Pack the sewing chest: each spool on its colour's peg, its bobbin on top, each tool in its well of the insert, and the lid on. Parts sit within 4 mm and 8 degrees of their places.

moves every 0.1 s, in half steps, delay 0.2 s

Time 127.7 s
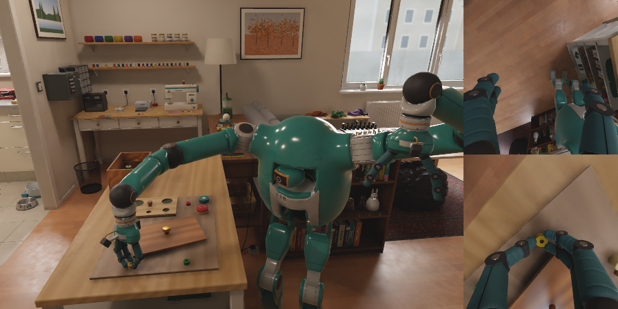C520 R424657447497600502416497554010t500485645i512513647m488513646e446594517 L607579418500600500409500542126t500575645i512426647m488426647e667554447

R483460539i500492497
R469468570500502500500
R458474596501508498500
R452478611501512498500
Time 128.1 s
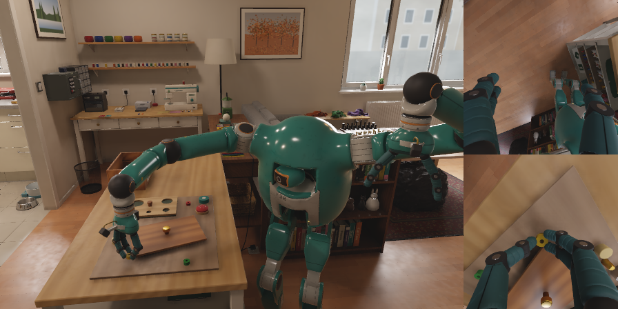C520 R421650453497600502416496554010t500485645i512513647m488513646e444591521 L607579418500600500409500542126t500575645i512426647m488426647e667554447

R449478616498514499500
R449478616498516499500
R448476618501518498500
R450478617501518498500
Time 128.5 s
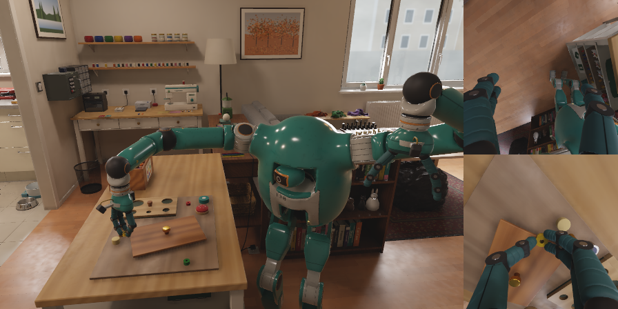C520 R411645476497600501421497562010t500485645i512513647m488513646e437585543 L607579418500600500409500542126t500575645i512426647m488426647e667554447

R450478617500518500500
R450478614500518500500
R449476616501518498500
R449478616503518499500
